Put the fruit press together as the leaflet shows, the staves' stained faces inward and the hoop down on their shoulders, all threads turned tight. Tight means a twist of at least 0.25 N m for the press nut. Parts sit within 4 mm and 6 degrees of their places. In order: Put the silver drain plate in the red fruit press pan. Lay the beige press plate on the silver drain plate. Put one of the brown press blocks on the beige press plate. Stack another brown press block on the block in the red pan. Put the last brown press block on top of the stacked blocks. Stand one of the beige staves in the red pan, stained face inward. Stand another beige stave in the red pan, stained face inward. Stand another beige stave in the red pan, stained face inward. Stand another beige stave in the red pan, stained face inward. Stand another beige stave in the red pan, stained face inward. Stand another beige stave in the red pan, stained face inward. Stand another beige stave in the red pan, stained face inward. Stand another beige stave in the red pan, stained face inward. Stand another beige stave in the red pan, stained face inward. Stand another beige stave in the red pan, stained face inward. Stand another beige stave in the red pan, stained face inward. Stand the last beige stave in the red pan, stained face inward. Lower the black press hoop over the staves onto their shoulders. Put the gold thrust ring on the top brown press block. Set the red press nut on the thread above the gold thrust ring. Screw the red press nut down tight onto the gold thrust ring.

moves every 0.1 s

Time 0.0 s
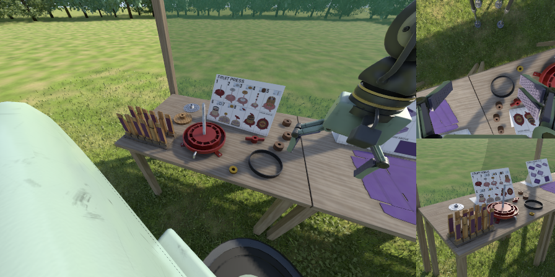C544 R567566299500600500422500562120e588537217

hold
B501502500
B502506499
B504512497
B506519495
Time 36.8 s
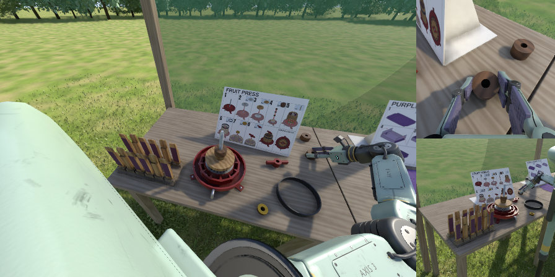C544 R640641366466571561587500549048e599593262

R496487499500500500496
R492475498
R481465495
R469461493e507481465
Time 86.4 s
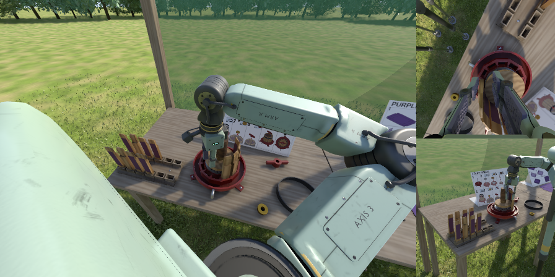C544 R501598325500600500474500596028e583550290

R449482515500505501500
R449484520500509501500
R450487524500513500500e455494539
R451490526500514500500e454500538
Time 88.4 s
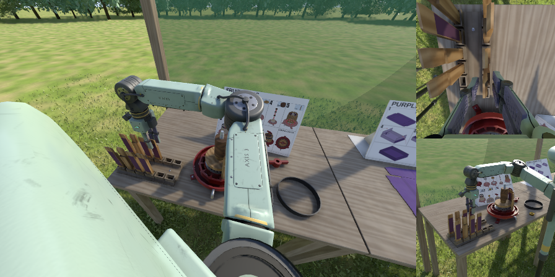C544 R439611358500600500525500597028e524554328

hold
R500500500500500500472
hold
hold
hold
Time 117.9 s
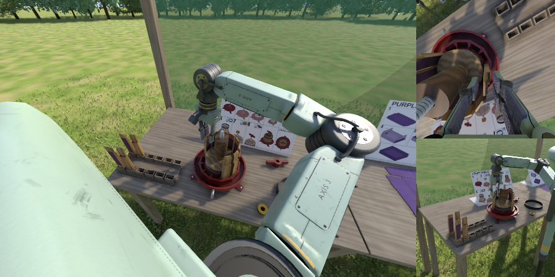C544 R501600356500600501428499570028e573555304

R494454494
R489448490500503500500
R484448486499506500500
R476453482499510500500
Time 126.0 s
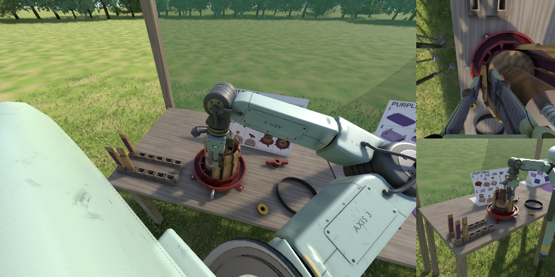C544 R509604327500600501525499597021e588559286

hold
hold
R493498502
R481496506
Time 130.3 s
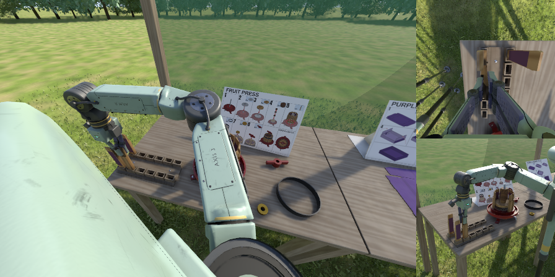C544 R409611345500600500525500597007e498553327

R506472499
R517468498
R532471496500502500500
R544475493499507500500
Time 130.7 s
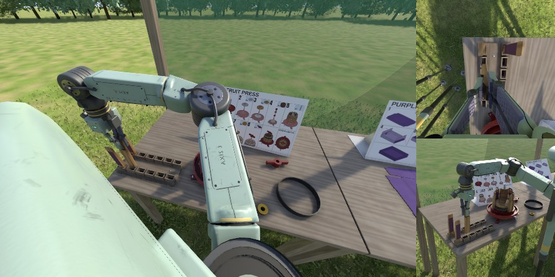C544 R416599345499600501526500597007e504547326

R552480491499512499500e551489496
R556483490499516499500e553501498
R558485490500518499500e555503495
R559487490500520499500
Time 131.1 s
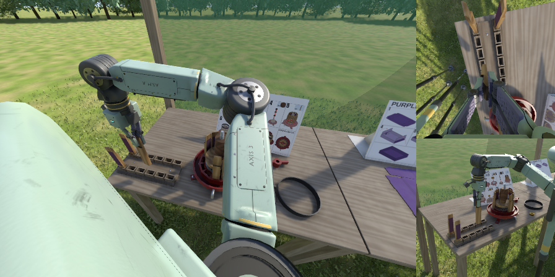C544 R438591341499600501545499589007e526545324

R558489489499519499500
R558490489499519500500
R559492489499516500500
R559494490499511499500
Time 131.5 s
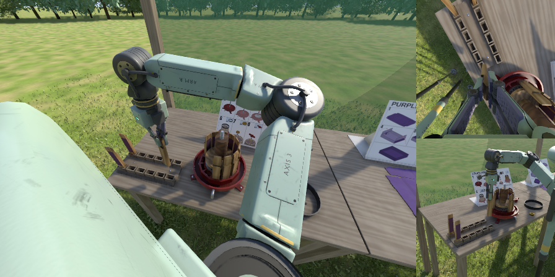C544 R459588337499600501564500577007e549541315

R559497490499506499500
R560500491
R559505492
R557510494e544513465
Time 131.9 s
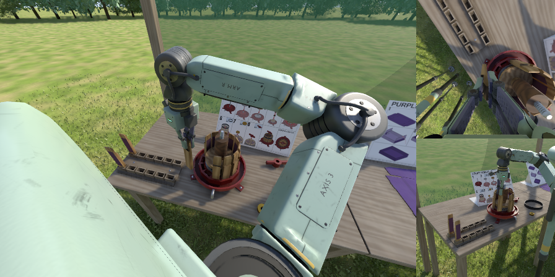C544 R483587333499600501570500572007e569545303

R547514497e534512470
R533517500
R518514501
R507508501
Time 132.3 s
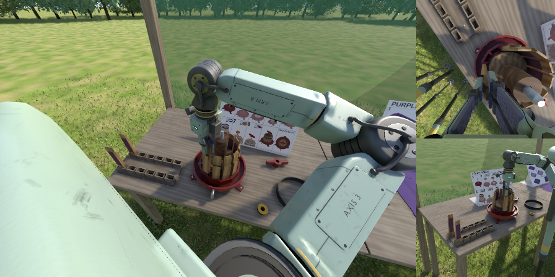C544 R500593332500600501570500572007e580550293

hold
hold
hold
R501505501
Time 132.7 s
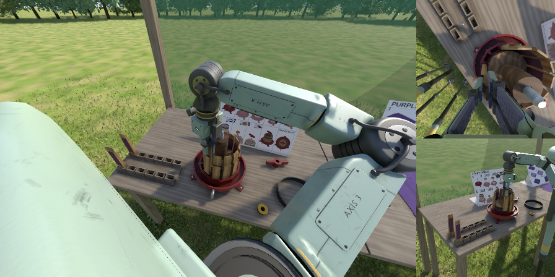C544 R501594332500600501570500572007e580550293

R502510501500501499500
R502516501
R500518500
R500518500
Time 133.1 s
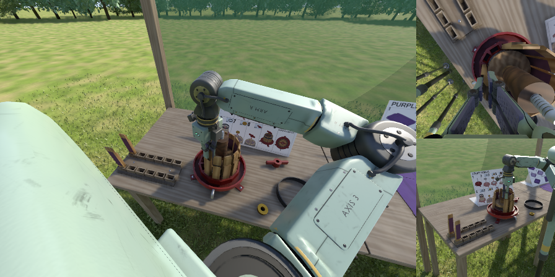C544 R501600332501600500570499571007e581552293

R500515500
R500509500
hold
hold
R500500500
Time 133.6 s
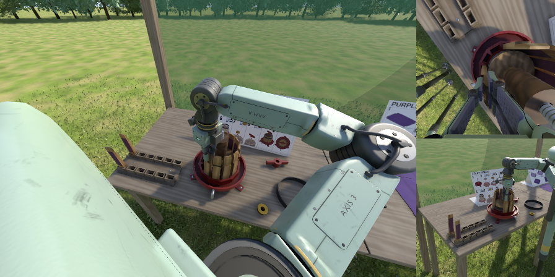C544 R501603332501600500570499571007e582554294

R500500500500500500521
hold
hold
hold
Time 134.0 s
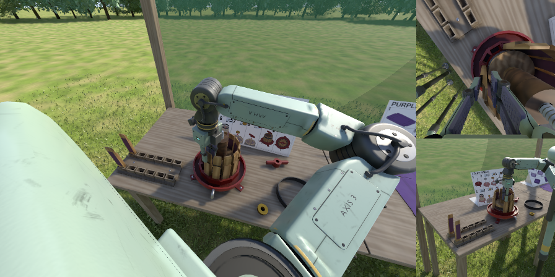C544 R501603332501600500570499571021e582554294

hold
hold
R500498500
R500487501500499500500
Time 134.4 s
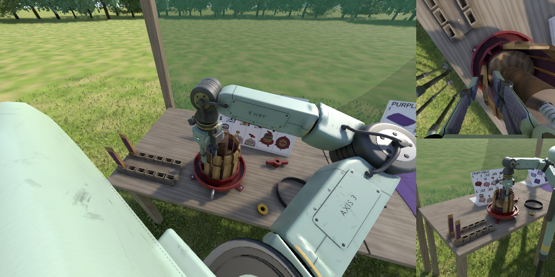C544 R501603332501600500570499571028e582554294

R499473502
R495458504501497500500
R489451506500495500500
R481451510500493500500
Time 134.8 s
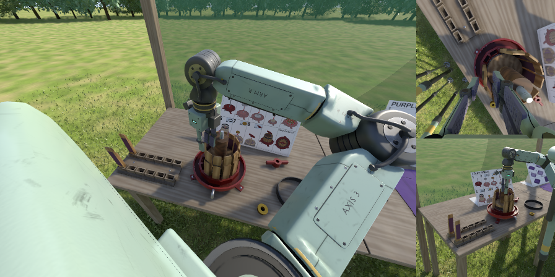C544 R498586334500600501567499575028e578547294

R472454514500492500500
R463462516500492500500
R456469516500493500500
R452478516500493500500e454487528
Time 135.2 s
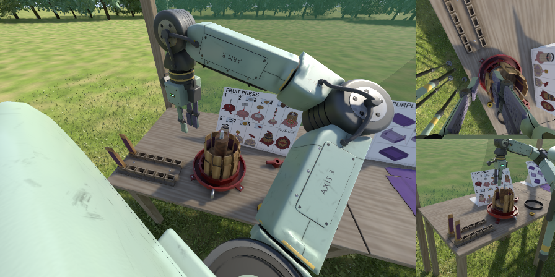C544 R483571340500600500558499581028e563538304

R449484516500493500500
R446490517500493500500
R445494516501493500500
R446498515501492500500
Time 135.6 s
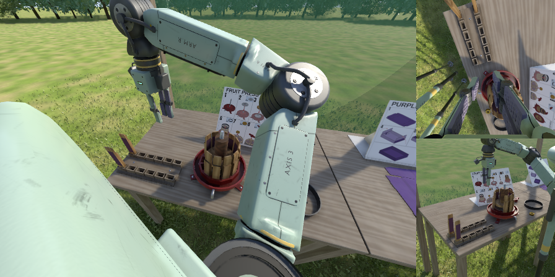C544 R463567346501600500551500586028e542534314

R446501515501492501500
R445504517500493501500
R446507517500493501500
R446511517501492501500
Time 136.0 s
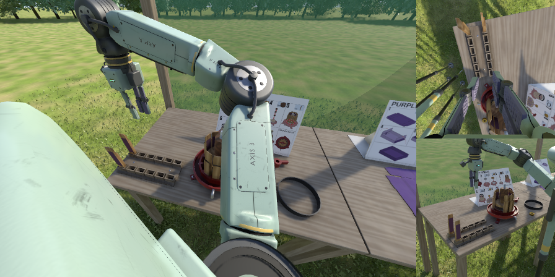C544 R441567353501600499541500591028e520535320

R446515516501492501500
R449519517501493500500
R451523518501493500500
R454529518501493501500
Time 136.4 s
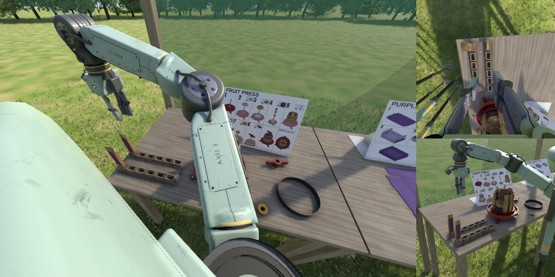C544 R420574359501600499531500595028e497540322

R458534517501494501500
R465541516501496500500
R471547515
R482549511501499501500
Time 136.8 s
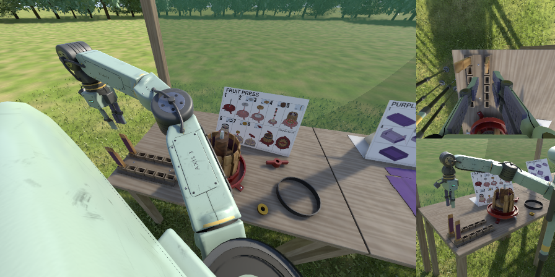C544 R404592366501600499525500597028e481550321

R491548507
R498541503
R500533501
R500524501
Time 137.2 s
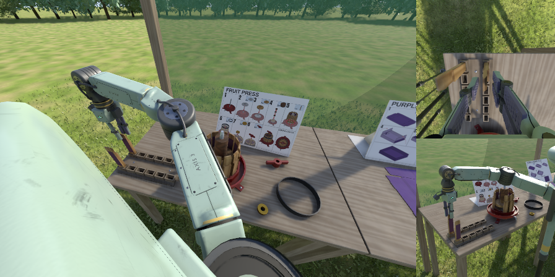C544 R403608367500600500525500597028e481557324

R500519500500500500500
R500511500
R501504500
hold
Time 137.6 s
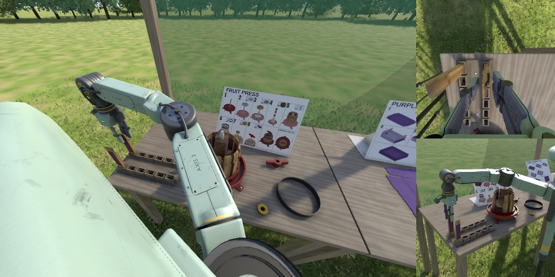C544 R403612367500600500525500597028e482560325

hold
R500500500500500500472
hold
hold
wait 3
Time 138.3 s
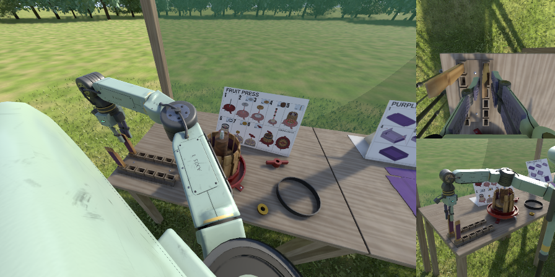C544 R403612367500600500525500597019e483560325

hold
hold
hold
hold
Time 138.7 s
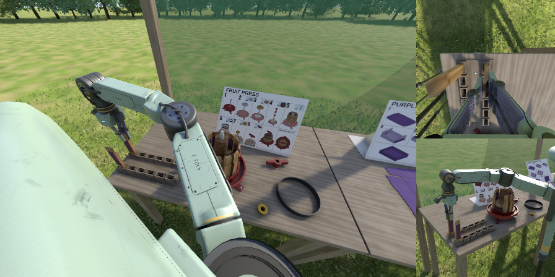C544 R403612367500600500525500597007e483560325

hold
hold
R500498500
R500488500
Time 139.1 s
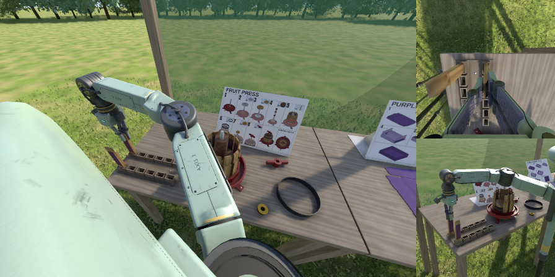C544 R403611367500600500525500597007e482560325

R501477500
R506467499500496500500
R513464497500492500500
R523467496500488500500
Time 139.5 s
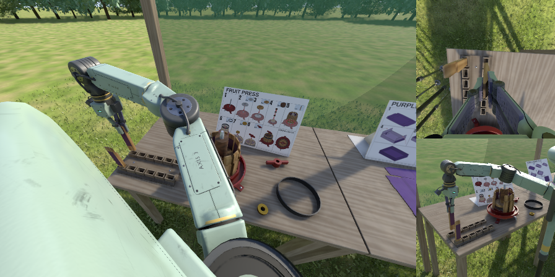C544 R407598366500600500518500598007e484554324

R530471494500484500500
R534477493500481500500
R536480493499480499500
R537483493499481499500
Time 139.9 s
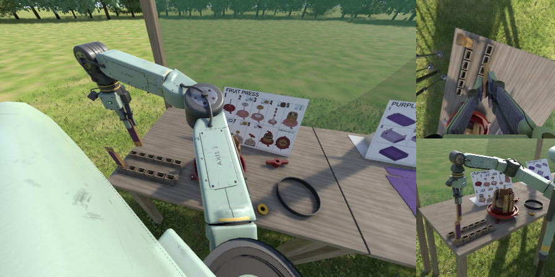C544 R420589364500600501492499600007e498548326

R538485492499481499500
R539487492499481500500
R539489492499481500500
R540491493499481500500
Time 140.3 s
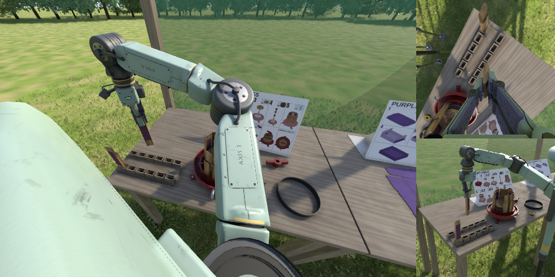C544 R436583360500600501465499594007e515546326

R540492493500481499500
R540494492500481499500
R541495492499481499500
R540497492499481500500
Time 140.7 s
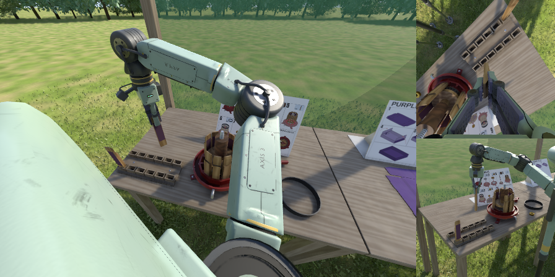C544 R453581357500600501441500581007e531546324

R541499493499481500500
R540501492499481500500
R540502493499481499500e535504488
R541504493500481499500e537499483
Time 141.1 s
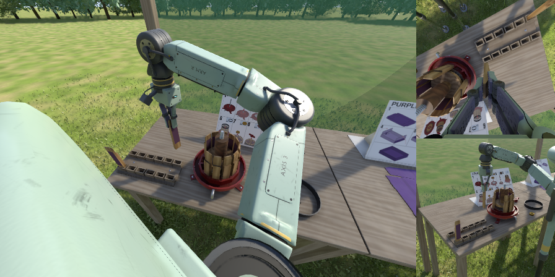C544 R470581354500600500421500561007e547549320

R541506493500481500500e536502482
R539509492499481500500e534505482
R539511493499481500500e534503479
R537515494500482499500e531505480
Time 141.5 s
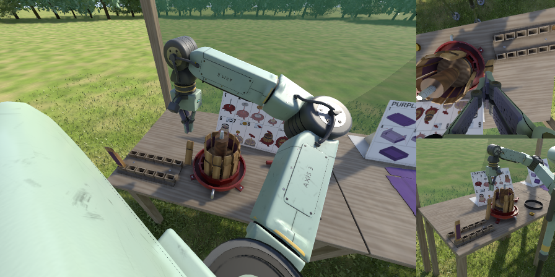C544 R484584351499600500409499541000e561549312

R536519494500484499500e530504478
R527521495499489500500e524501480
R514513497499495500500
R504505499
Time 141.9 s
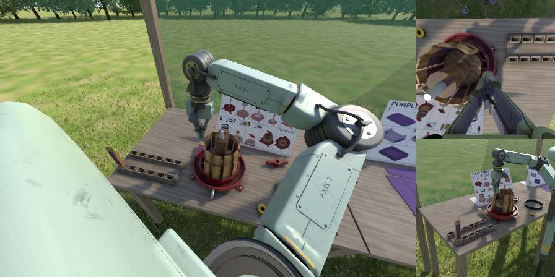C544 R495592349499600500403500526000e571550304

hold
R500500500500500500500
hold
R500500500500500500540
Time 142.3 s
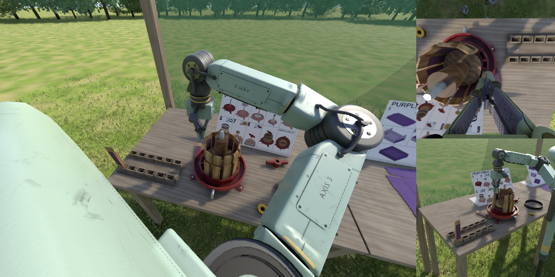C544 R495592349500600500403500525000e571550304

R499493503500504500540
R498485508501509500540
R497482516502520499540
R496486524503532498540
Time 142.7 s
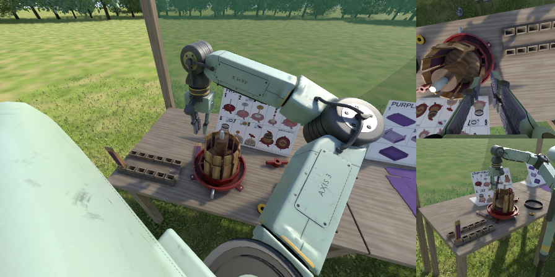C544 R494586354501600502410500544025e569547305

R495494530504540497536
R495502532504542497500
R496510531504544497500
R496517529503544496500e479505518
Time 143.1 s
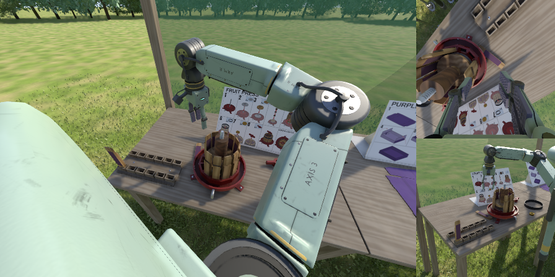C544 R493588366507600504452500588056e560540308

R497522525502544495500e479511520
R496526522501543495500
R496528519501544495500
R496529517501544495500
